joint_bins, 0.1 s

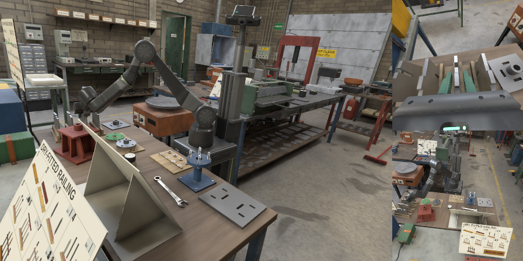R joints 31 53 79 -67 45 -68, 544 -487 104, -4 -73 -68, -100 6 0, 26. Torso joints 465. Base. Camera 911 882 548, -63 -69 -35, -76 65 9

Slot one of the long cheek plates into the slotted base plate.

128 128 128 128 128 128 1 128 128 128 128
